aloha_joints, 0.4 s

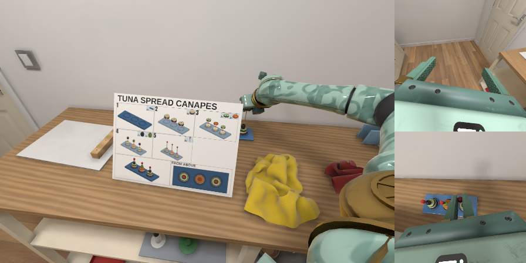R joints 68 86 -74 91 68 -54 -114, 513 -631 142, 60 -35 -72, -50 -87 1, 12. L joints 141 9 91 140 -25 -112 75, 281 573 324, 82 39 -43, 37 -92 -12, 110. Torso joints 365. Base. Head -38 38. Camera 124 -54 535, 62 -49 -61, -62 -78 0
[2.454, 0.153, 1.588, 2.442, -0.430, -1.948, 1.310, 1.00, 1.195, 1.498, -1.292, 1.581, 1.189, -0.935, -1.997, 0.11, 0.365, 0.000, 0.000, 0.000, -0.671, 0.660]

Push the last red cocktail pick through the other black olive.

[2.454, 0.153, 1.588, 2.442, -0.430, -1.948, 1.310, 1.00, 1.178, 1.488, -1.300, 1.570, 1.164, -0.909, -1.986, 0.08, 0.365, 0.000, 0.000, 0.000, -0.671, 0.660]
